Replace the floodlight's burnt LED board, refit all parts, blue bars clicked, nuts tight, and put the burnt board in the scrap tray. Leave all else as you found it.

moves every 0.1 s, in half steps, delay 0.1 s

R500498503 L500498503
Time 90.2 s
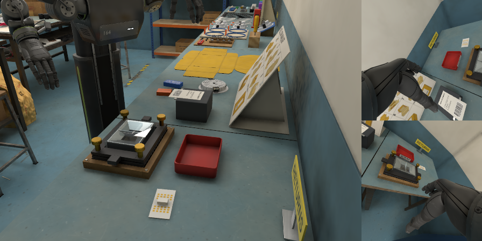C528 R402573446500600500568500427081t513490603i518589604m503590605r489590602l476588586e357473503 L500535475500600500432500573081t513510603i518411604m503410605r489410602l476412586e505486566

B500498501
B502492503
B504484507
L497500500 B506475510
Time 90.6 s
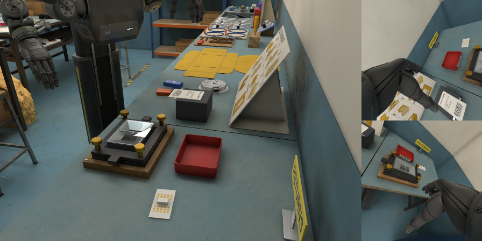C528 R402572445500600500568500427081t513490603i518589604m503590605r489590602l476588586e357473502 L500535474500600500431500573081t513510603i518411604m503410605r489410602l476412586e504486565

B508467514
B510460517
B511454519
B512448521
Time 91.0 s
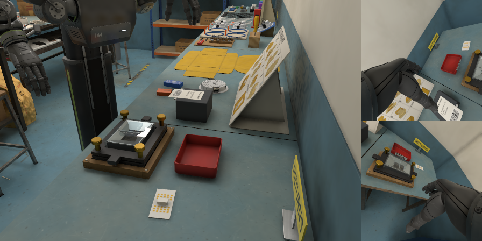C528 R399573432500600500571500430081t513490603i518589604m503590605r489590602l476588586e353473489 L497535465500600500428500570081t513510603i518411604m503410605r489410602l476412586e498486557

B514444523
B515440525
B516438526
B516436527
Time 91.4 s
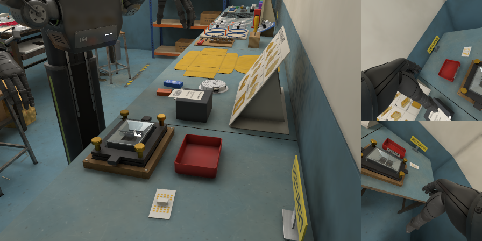C528 R397573410500600500576500435081t513490603i518589604m503590605r489590602l476588586e347473465 L492535450500600500424500565081t513510603i518411604m503410605r489410602l476412586e487486543

B516436527
B516436527
B516438526
B515441525
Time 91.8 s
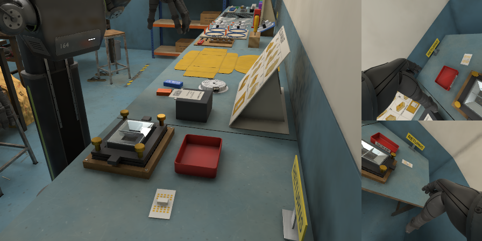C528 R396573386500600500581500441081t513490603i518589604m503590605r489590602l476588586e342473437 L487535434500600500419500559081t513510603i518411604m503410605r489410602l476412586e476486526

B513446523
B512451521
B511457518
B509463515
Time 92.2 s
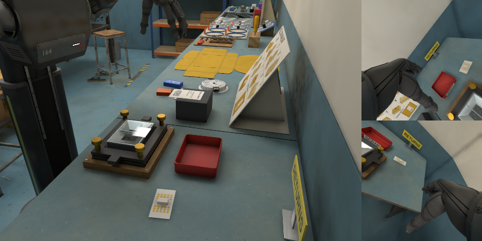C528 R397573365500600500585500447081t513490603i518589604m503590605r489590602l476588586e340473408 L485535418500600501415500553081t513510603i518411604m503410605r489410602l476412586e466486508

B507470512
B505478509
B503487506
hold
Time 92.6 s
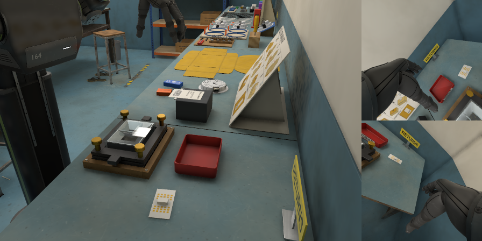C528 R398573355500600500586500449081t513490603i518589604m503590605r489590602l476588586e339473398 L484535411500600501414500550081t513510603i518411604m503410605r489410602l476412586e462486501

hold
hold
hold
hold
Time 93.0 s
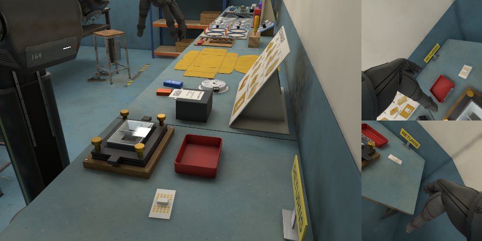C528 R398572357500600500586500449081t513490603i518589604m503590605r489590602l476588586e339473398 L485535413500600500414500550081t513510603i518411604m503410605r489410602l476412586e462486501

hold
hold
hold
hold
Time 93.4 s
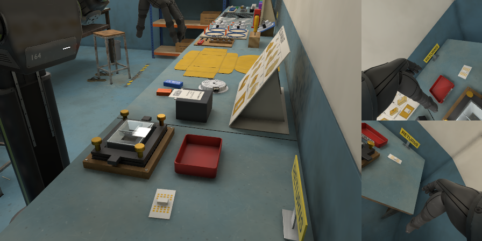C528 R398573356500600500586500449081t513490603i518589604m503590605r489590602l476588586e339473398 L484535412500600500414500550081t513510603i518411604m503410605r489410602l476412586e462486500

hold
hold
hold
hold
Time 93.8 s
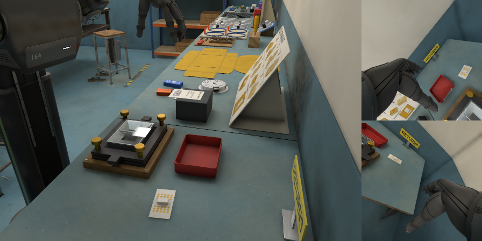C528 R398573356500600500586500449081t513490603i518589604m503590605r489590602l476588586e339473398 L484535412500600500414500550081t513510603i518411604m503410605r489410602l476412586e462486500

hold
Re504502505 Le499506498
hold
hold
Re500504503 Le499508498
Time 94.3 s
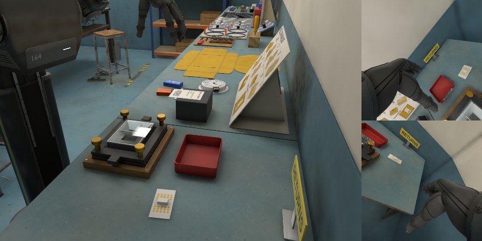C528 R398573356500600500586500449081t513490603i518589604m503590605r489590602l476588586e340473398 L484535412500600500414500550081t513510603i518411604m503410605r489410602l476412586e462486500

hold
hold
hold
hold
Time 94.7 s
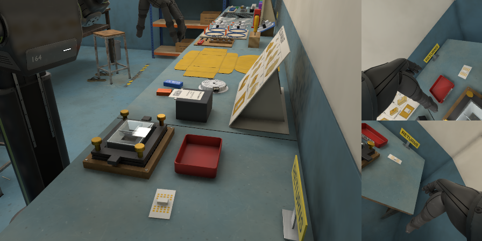C528 R398573356500600500586500449081t513490603i518589604m503590605r489590602l476588586e339474399 L484535412500600500414500550081t513510603i518411604m503410605r489410602l476412586e462487501

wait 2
R497498500500504497500
R492496494501510494500
R484496487501518489500
R478498480503526482500
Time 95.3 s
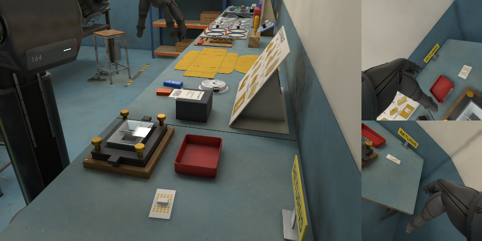C528 R398572355502600500585499447081t513490603i518589604m503590605r489590602l476588586e338474399 L484535412500600500414500550081t513510603i518411604m503410605r489410602l476412586e462487501

R471502475506534476500
R468508474511542473500
R470518476516548469500
R476532484520552468500
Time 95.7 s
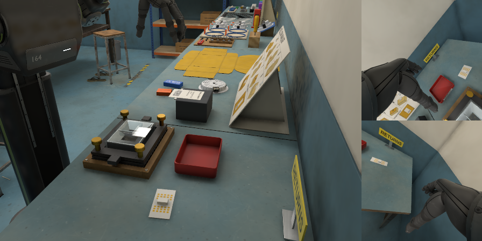C528 R393574350518598504568490428081t513490603i518589604m503590605r489590602l476588586e323483397 L484535412500600500414500550081t513510603i518411604m503410605r489410602l476412586e462487501

R489546493527552467500
R509558508533548467500e425626463
R533568524540544470500e443642454
R560572544545536473500e468652446
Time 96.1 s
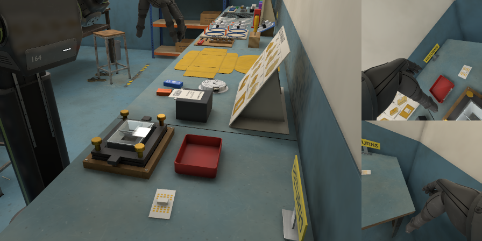C528 R393581350537592511546492411081t513490603i518589604m503590605r489590602l476588586e311497393 L484535412500600500414500550081t513510603i518411604m503410605r489410602l476412586e462487501

R587570563547526479500e496652439
R610560582547516484500e527644433
R629544601542504491500e559630427
R636528616537494498500e591606424
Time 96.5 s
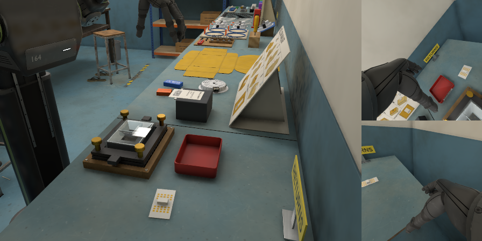C528 R411593363551580531532515406081t513490603i518589604m503590605r489590602l476588586e311528380 L484535412500600500414500550081t513510603i518411604m503410605r489410602l476412586e462487501

R634510630529482507500e614580428
R624496636517474514500e634556430
R608484636502466522500e650516440 Le500500497
R585478627488464526500e658480452 Le500502497
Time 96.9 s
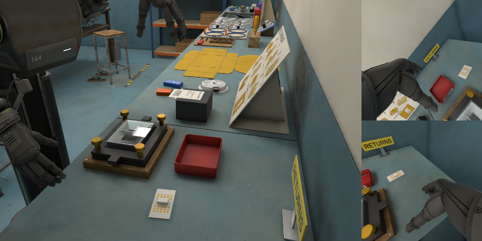C528 R430595382544578546540529413081t513490603i518589604m503590605r489590602l476588586e325538371 L484535412500600500414500550081t513510603i518411604m503410605r489410602l476412586e462487501

R561474608475464529500e655444467
R539470582463468531500e641422482
R523468556456472529500e627408499
R509468529452478527500e607400513
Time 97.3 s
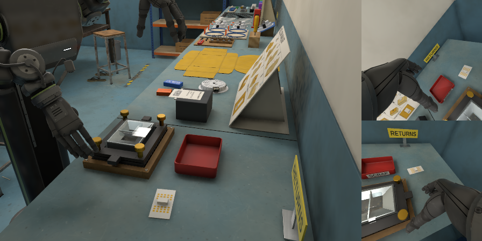C528 R440591400518591538553523418081t513490603i518589604m503590605r489590602l476588586e356528364 L484535412500600500414500550081t513510603i518411604m503410605r489410602l476412586e462487501

R501466510451484523500e590404524
R493466495454490520500e567408527
R493466488459496516500e553418529
R492470484465498514500e543434529
